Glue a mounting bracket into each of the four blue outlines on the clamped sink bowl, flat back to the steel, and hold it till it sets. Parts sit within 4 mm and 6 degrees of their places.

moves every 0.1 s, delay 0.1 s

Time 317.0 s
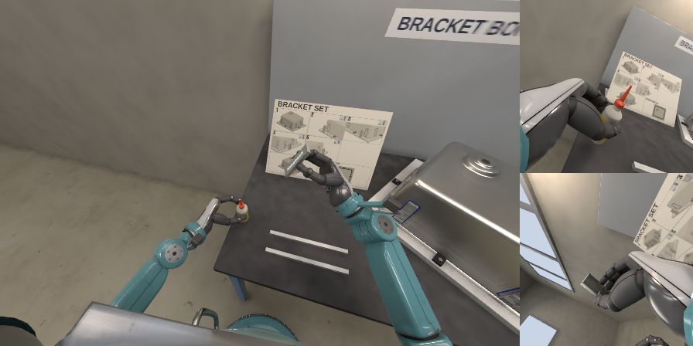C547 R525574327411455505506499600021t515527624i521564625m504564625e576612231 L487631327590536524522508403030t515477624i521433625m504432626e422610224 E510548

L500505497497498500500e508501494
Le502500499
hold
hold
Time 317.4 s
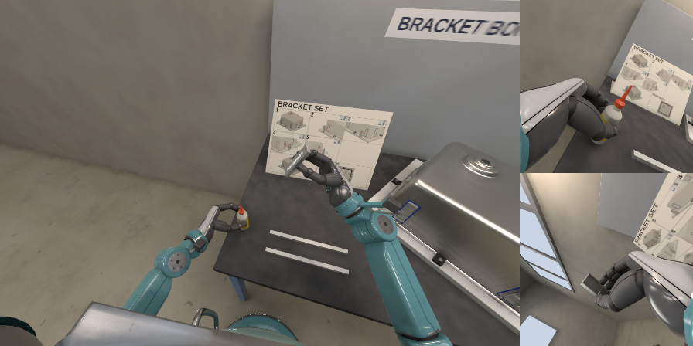C547 R525574327411455505506500600021t515527624i521564625m504564625e577612231 L487633325590537525526503403030t515477624i521433625m504432626e425610222 E510548

L500502500
L500504500
L500505500
L500505500
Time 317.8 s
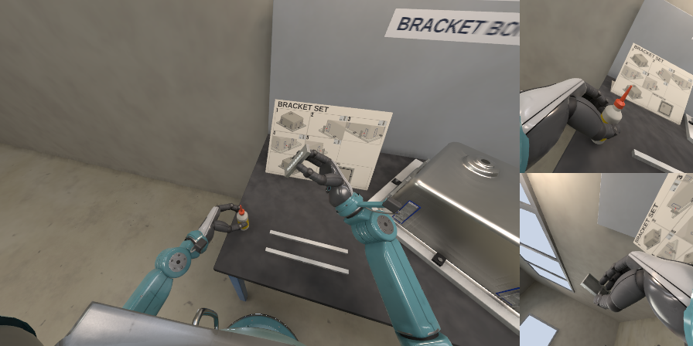C547 R525574327411455505506500600021t515527624i521564625m504564625e576612231 L487634325590537525526503403030t515477624i521433625m504432626e424610223 E510548

L500505500
L500504500
L500503500
L500503500
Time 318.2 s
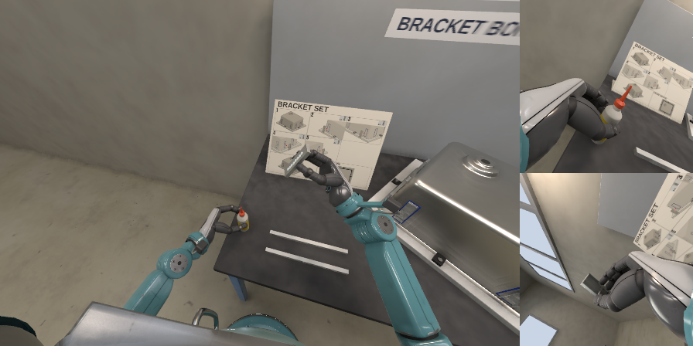C547 R525574327411455505506500600021t515527624i521564625m504564625e576612231 L487636325590537525526503403030t515477624i521433625m504432626e422610224 E510548

L500503500
L500504500
L500500500
hold
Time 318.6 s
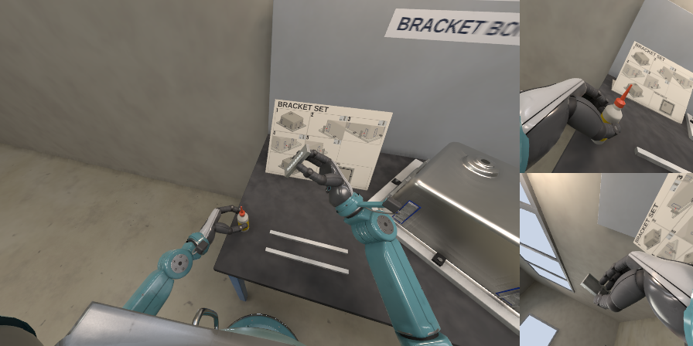C547 R525574327411455505506500600021t515527624i521564625m504564625e576612231 L487637325590537525526503403030t517477624i521433626m504432625e422610224 E510548

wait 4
Lt500494499i499504499
Lt500498500i500501500m500501500
Lt500501500i500499500m500499500
Lt500501500i500499500m500498500
Lt500502500i500498500m500498500
Lt500502500i500498500m500497500
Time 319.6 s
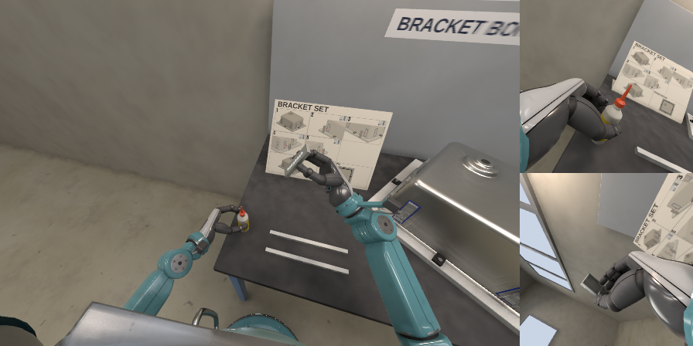C547 R525574327411455505506500600021t515527624i521564625m504564625e576612231 L487637325590537525525503403035t516479625i521430626m504430626e422610224 E510548

Lt500505500i500493500m500494500
Lt499510500i500488500m500489500
Lt499511500i500487500m500488500
Lt499507500
hold
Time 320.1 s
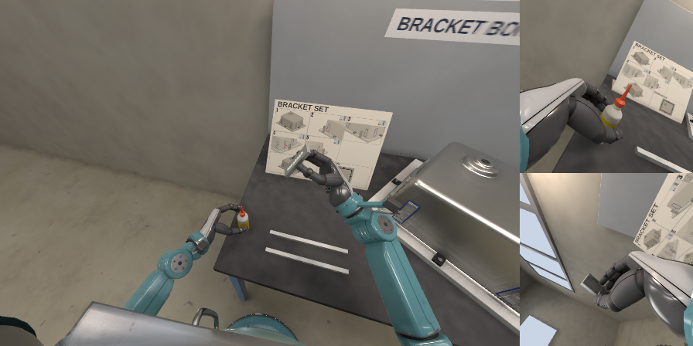C547 R525574327411455505506500600021t515527624i521564625m504564625e576612231 L487637325590537525525503403057t515490625i521418626m504418626e422610224 E510548

hold
hold
hold
L493497498
L486494496
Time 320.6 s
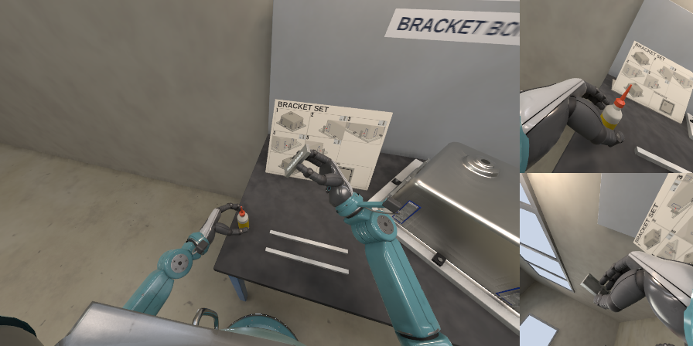C547 R525574327411455505506500600021t515527624i521564625m504564625e576612231 L486636325590537525526503403061t515491625i521415626m504415626e421609224 E510548

L478491494
L472489492
L469487491
L471487492501501501500
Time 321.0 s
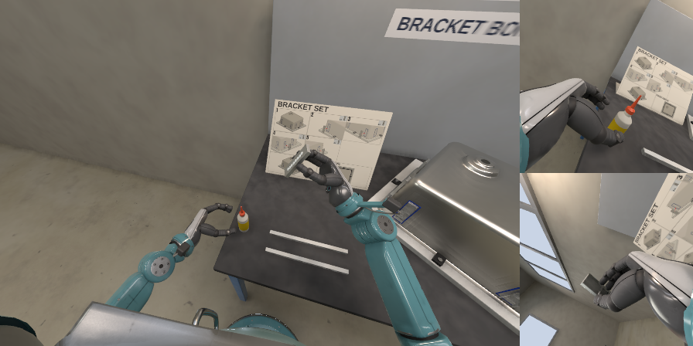C547 R525574327411455505506500600021t515527624i521564625m504564625e576612231 L475632321589537525526503403061t515491625i521415626m504415626e409604221 E510548

L480489494503503511500
L490492496505505522500
L494493500506505527500
L495493504507505528500
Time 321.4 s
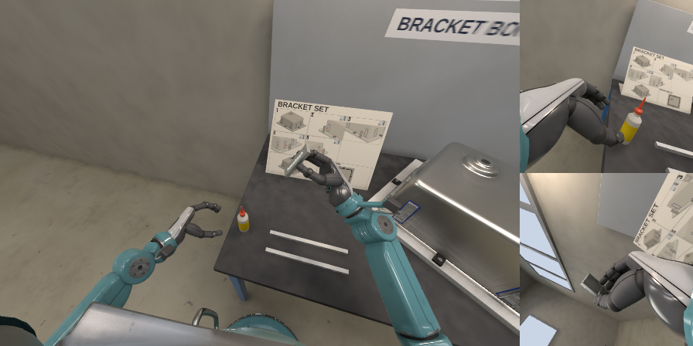C547 R525574327411455505506500600021t515527624i521564625m504564625e576612231 L468628320578558523517515403061t515491625i521415626m504415626e410603217 E510548

L496492509507505528500
L497491513508505528500
Rt502514496i499491497m501496499 L498490516508505528500
L499490518508505528500
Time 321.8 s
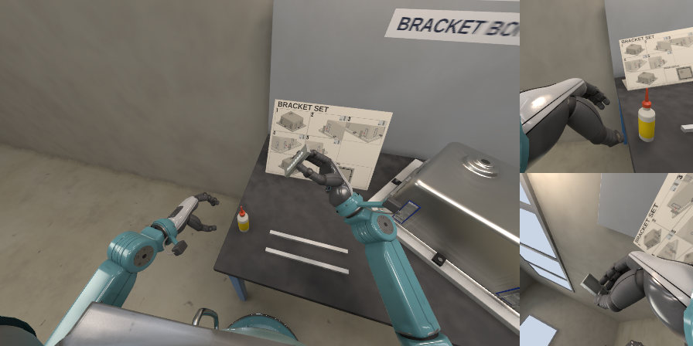C547 R525574327411455505506500600021t515528624i521564625m504564625e576612231 L465626325550583526500530405061t515491625i521415626m504415626e414607223 E510548

L500490520509505528500
L500490519509505527500
L499491514508504522500
L498493509506503516500
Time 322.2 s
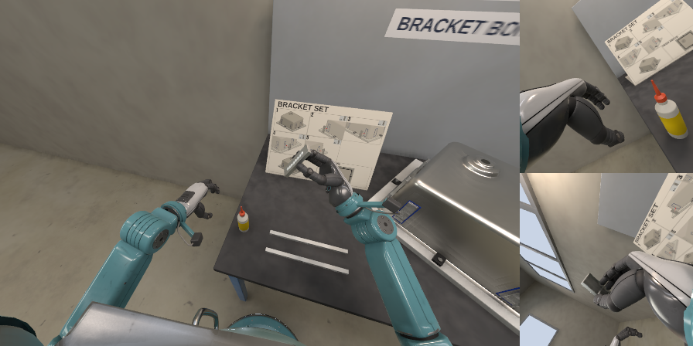C547 R525574327411455505506500600021t515528624i521564625m504564626e576612231 L464622333518592536480539410061t515491625i521415626m504415626e417610234 E510548

L499497504503501509500
hold
hold
hold
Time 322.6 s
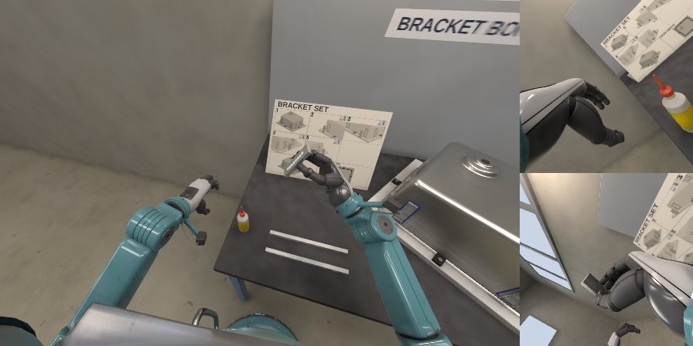C547 R525574327411455505506500600021t515528624i521564625m504564626e576612231 L463621334511592538476539411061t515491625i521415626m504415626e417610235 E510548

hold
B496499503
B486495513
B472490527
L500498497 B459485538
